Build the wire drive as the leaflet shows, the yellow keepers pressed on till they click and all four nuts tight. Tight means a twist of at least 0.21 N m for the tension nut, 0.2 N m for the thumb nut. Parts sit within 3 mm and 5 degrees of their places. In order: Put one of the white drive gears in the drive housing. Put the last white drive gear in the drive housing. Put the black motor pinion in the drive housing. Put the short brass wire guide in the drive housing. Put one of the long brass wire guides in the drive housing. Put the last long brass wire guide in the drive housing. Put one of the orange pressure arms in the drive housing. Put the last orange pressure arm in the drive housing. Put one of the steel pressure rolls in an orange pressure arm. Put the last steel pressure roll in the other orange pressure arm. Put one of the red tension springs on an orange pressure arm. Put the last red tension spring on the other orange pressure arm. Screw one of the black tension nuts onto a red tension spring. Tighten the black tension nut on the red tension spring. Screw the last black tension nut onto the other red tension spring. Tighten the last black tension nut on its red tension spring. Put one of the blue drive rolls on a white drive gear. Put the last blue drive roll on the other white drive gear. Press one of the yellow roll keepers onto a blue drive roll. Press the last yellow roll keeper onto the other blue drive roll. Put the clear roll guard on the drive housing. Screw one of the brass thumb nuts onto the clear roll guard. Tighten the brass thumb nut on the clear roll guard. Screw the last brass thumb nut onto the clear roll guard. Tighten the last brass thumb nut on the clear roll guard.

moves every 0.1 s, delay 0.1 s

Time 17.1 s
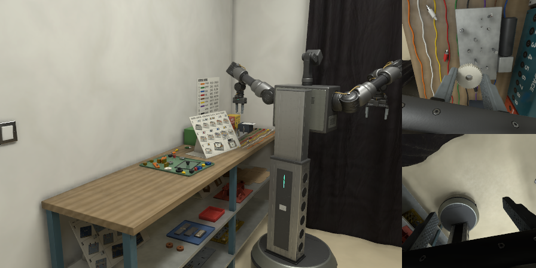C511 R803588817500600500573500432110e794505757 L581602939500600499420500560040e564511883

L497551519501485500500
L497543517501487500500
L497533513501491500500
L498522509501494500500
L498512505500496500500
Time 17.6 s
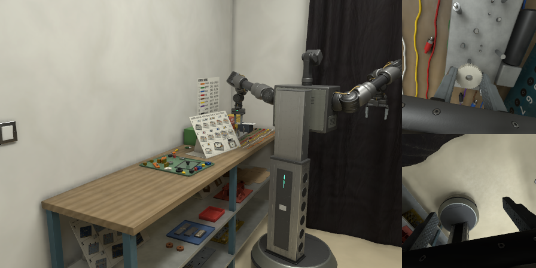C511 R803588817500600500573500432110e794505757 L580622946500600500410500544040e566526891

hold
hold
hold
hold
L501504499
L502508499
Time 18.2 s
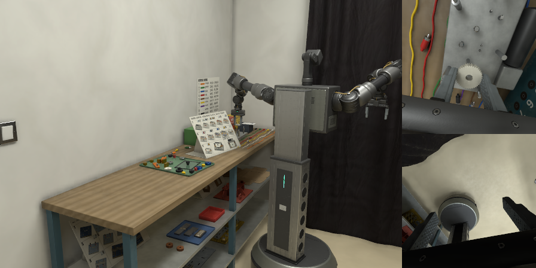C511 R803588817500600500573500432110e794505757 L580623947500600500409500542040e566527892

L502516499
L501520499
L500520500
L500516500
L500512500
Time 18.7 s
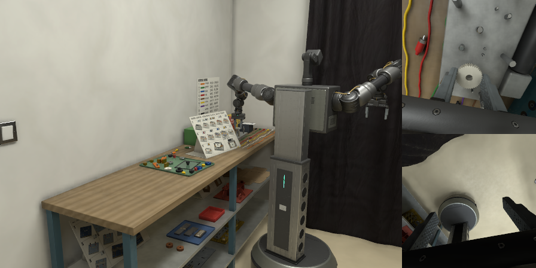C511 R803588817500600500573500432110e794505757 L580632947500600500409500542040e567532894

L500509500
L500505500
hold
hold
hold
L500505500
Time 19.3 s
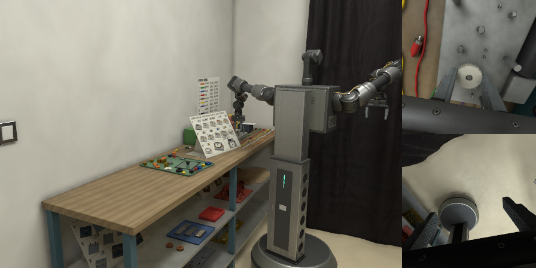C511 R803588817500600500573500432110e794505757 L580635947500600500409500542040e567533894

L500510500
L500514500
L500514500
L500511500
L500507500501500500500
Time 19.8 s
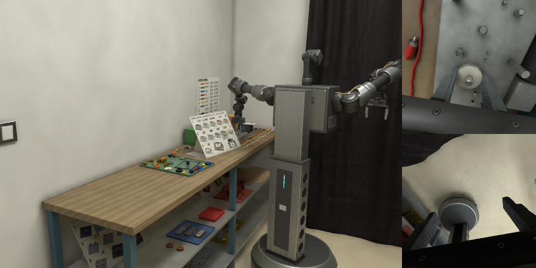C511 R803588817500600500573500432110e794505757 L580640947500600500409500542040e568536896

L500503500
hold
L500501500
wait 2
L500501500500500500511
hold
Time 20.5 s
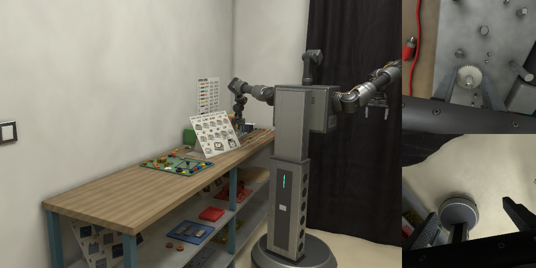C511 R803588817500600500573500432110e794505757 L580641947500600500409500542040e568536896

hold
hold
L500493500
L500481500
L502463498500502500504e495479492
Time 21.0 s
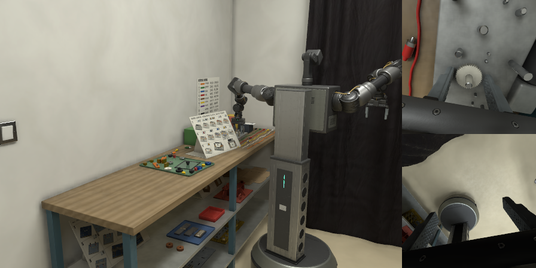C511 R803588817500600500573500432110e794505757 L580638947500600500409500542051e568535895

L505447495500504500500
L514443485500513500500
L528452470500525500500
L538464459499535501500
L543469454499540501500e501464484
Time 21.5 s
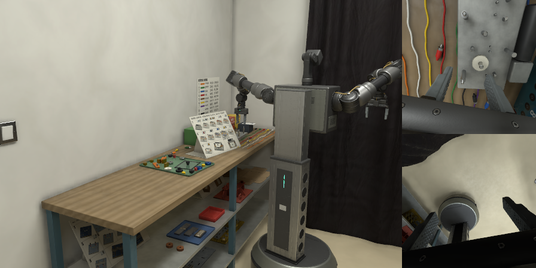C511 R803588817500600500573500432110e794505757 L590615937500600501426500567055e563519887

L544471454499541501500e505465486
L545471453499542500500e507467487
L546470453499542500500e510469489
L545470453499541500500e513470491
L541473457499538500500e515472493
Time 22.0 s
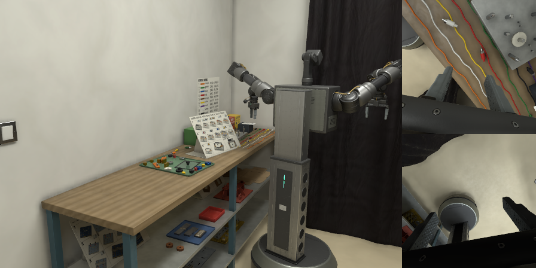C511 R803588817500600500573500432110e794505757 L611601914499600501486499599055e567503881

L536477463499533499500e516476494
L528484472499525499500
L519489481499517500500
L510494489499510500500
hold
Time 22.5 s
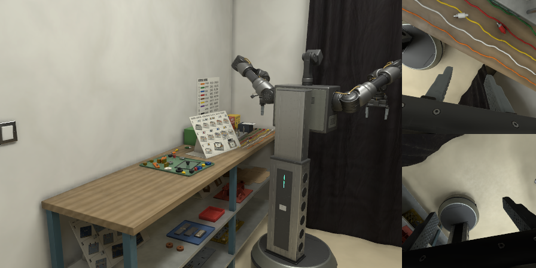C511 R804588817500600500573500432110e794505757 L623593902499600501525499597055e573495879

hold
hold
B498500503
B491500512
L500500499 B482500526
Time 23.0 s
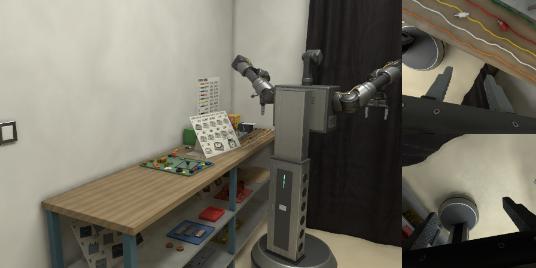C511 R803589818500600500574500432110e793505758 L622593901499600500524500597055e571495877

R497498499 L497499498 B472499541
L495499497 B464498553
R495497499 B457498563
R497498499 L497500498 B452497568
B448497575
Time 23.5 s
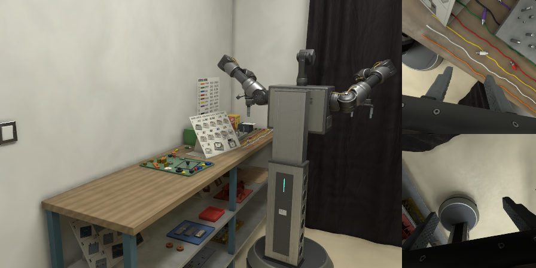C511 R776588831500600500586500448110e779505770 L582594876500600500505500600055e538495842

L500499498 B447496577
R500500499 B447496577
L500499499 B449496574
B454497565
B460498557
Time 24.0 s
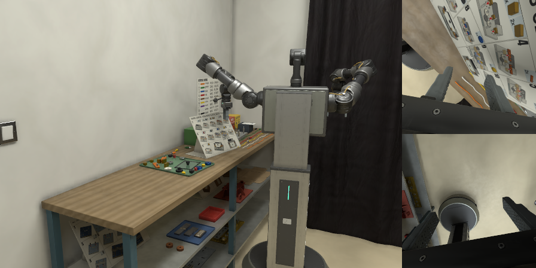C511 R736588838500600500596500473110e757505781 L538593830500600500478500598055e505495786

B467498547
R503501501 L503500502 B477499534
R502501501 B486499519
L502501504
R503502502 L503500504
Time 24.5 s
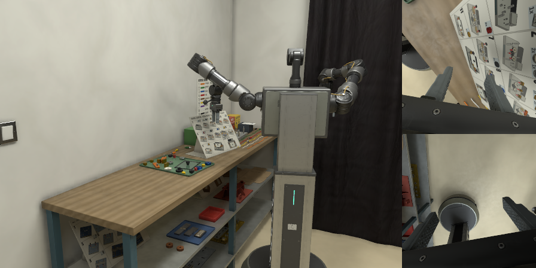C511 R722588837500600500599500483110e747505783 L525593808500600501468499595055e496495762

hold
hold
hold
hold
hold
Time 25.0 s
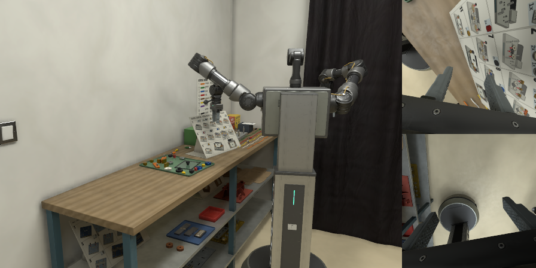C511 R722588838500600500599500483110e748505783 L526593809500600500468500595055e496495762

hold
hold
hold
hold
L492501490500498500500
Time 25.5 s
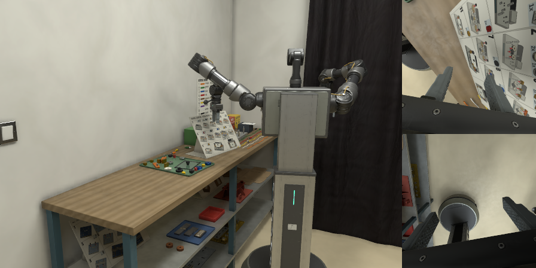C511 R722588838500600500599500483110e748505783 L526593809500600500468500595055e496495762

L483503480500495500500
L471506465500491500500
L463507454500489500500e482514444
L458509448500487500500e488509437
L457510447500487500500e497503437
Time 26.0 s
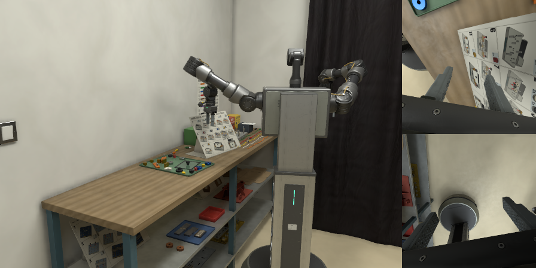C511 R722588838500600500599500483110e748505783 L511596792500600501454499589055e489500740

L458516449500487500500
L459522451499488501500
L460527452499488501500
L460529452499488501500
L460530453500488500500
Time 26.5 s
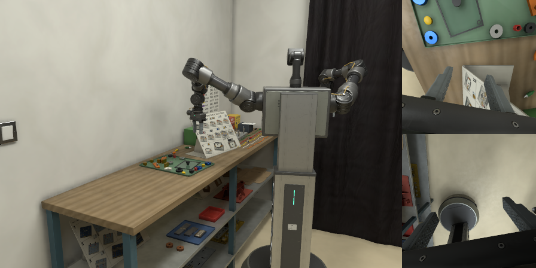C511 R722588838500600500599500483110e748505783 L491607768500600500436500577055e489504716

L460530452500488501500
L461530452500488501500
L462530453499488501500
L461530454500489500500
L460530453500488501500
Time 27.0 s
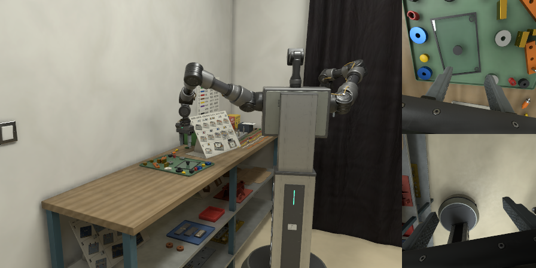C511 R722588838500600500599500483110e748505783 L472623745501600500422500563055e490511703

L460530453500488501500
L462529454499489501500
L467526460500490500500e496524489
L472521467500491500500
L480515476500494501500
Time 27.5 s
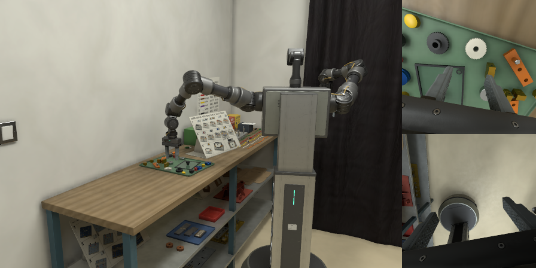C511 R722588838500600500599500483110e748505783 L454637724501600501412500547055e489522696

L487509485499496501500
L494504493
hold
hold
hold
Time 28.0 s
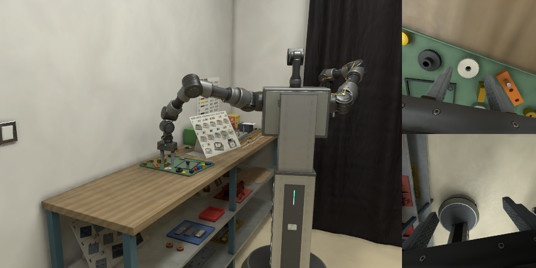C511 R722588838500600500599500483110e748505783 L451639720500600500410500544055e488524696

hold
L501507500
L501514500
L501519501
L500519501
L500515500
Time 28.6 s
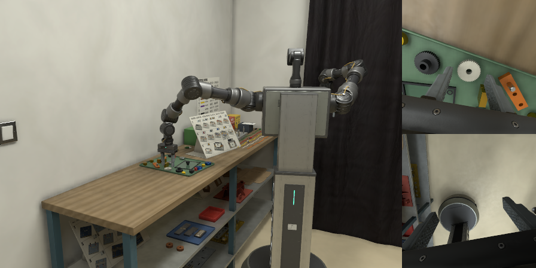C511 R722588838500600500599500483110e748505783 L451644720500600500410500544055e486529697

L500510500
L500505500
hold
hold
hold
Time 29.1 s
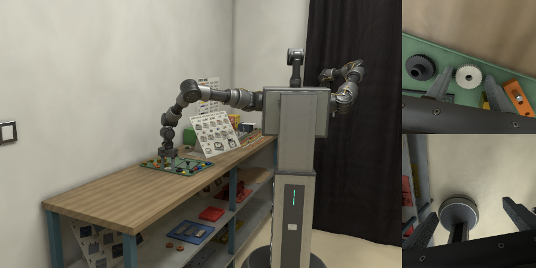C511 R722588838500600500599500483110e748505783 L451648720500600500410500544055e486531697

L500499499500500500460
L500499499500500500460
L500499500500500500460
L500500500500500500460
L500500500500500500490
L500500500500500500490
L501494500500500500490
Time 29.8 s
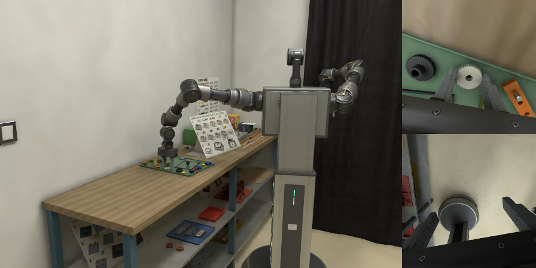C511 R722588838500600500599500483110e748505783 L451648720500600500410500544040e486531697

L501483500
L502469507500501500500
L503458519
L506454534501503500500
L509459545500504500500
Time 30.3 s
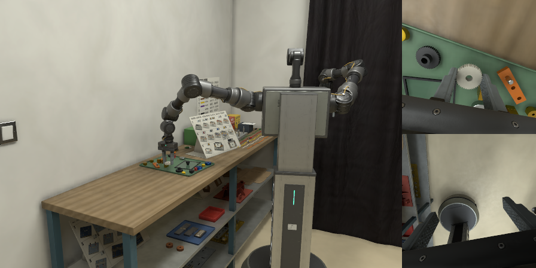C511 R722588838500600500599500483110e748505783 L452635725499600500411500545040e488520699

L513464552500505499500
L516466554500504499500e499483520
L519465552500504499500
L523465549500504500500
L527465548500505500500
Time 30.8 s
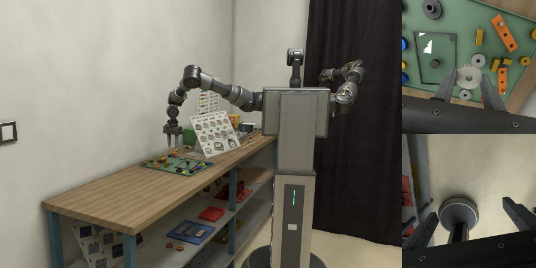C511 R722588838500600500599500483110e748505783 L459617750500600500415500552040e489510709

L531465547501505500500
L533465544501504499500
L537466542500504499500
L541468539500505499500
L545470537500505499500
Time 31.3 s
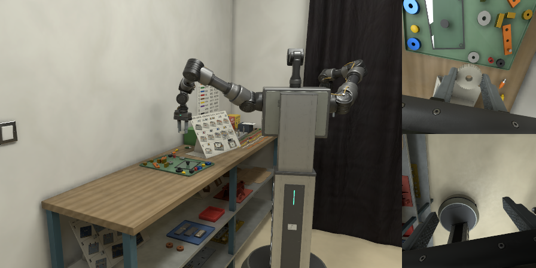C511 R722588838500600500599500483110e748505783 L475599771499600500419499558040e490501718

L549472534500505499500
L551474531500505499500
L549478526500504499500
L544481521500504499500
L534485514
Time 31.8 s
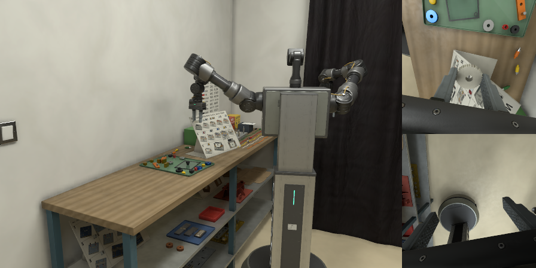C511 R722588838500600500599500483110e748505783 L499586787499600500424500564040e493495729

L522490508501502499500
L513494504
hold
hold
hold
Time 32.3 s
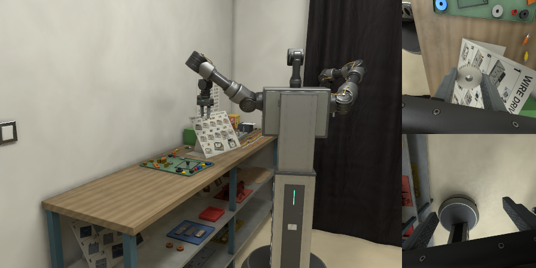C511 R722588838500600500599500483110e748505783 L507583790500600501425500566040e494493731

hold
B500500499
B505500492
B514500479
R502501501 L502500503 B525499466
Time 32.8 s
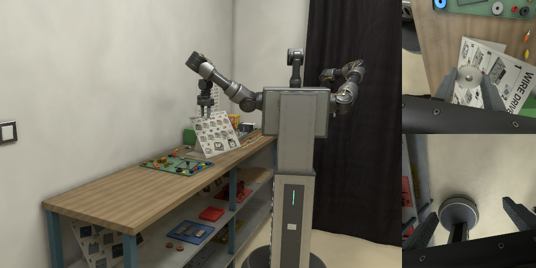C511 R727587836500600500598500480110e751505781 L510583796501600501428500569040e495493739

B534499458
B542499448
R502502502 B547498439
B550498432
R502499498 L501499499 B551498430
